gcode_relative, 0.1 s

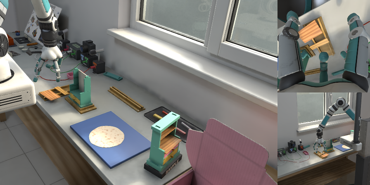R 385 347 872, 0 0 -100, 96 28 0, 109, tips 0 -100 142, 92 -30 144, 39 53 147, 13 -17 94, -62 -20 147. Base. Camera -51 -873 1461, 56 68 -47, 80 -60 7

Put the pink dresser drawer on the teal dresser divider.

G91 G1 X15.6 Y20.0 Z0.3 A0.1 B0.0 C-7.8 S108.6
